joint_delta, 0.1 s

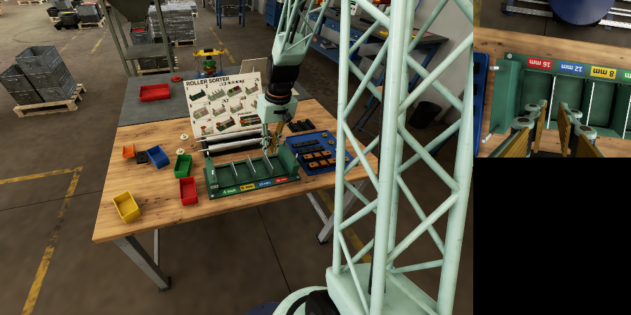R joints 10 30 122 0 28 -11, 650 -114 143, 1 0 -100, 0 100 0, 20. Torso joints 166. Base. Head -15 45. Camera 58 189 738, 68 -18 -71, -26 -97 0

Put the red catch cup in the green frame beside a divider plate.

R478472493501540461540 E500500
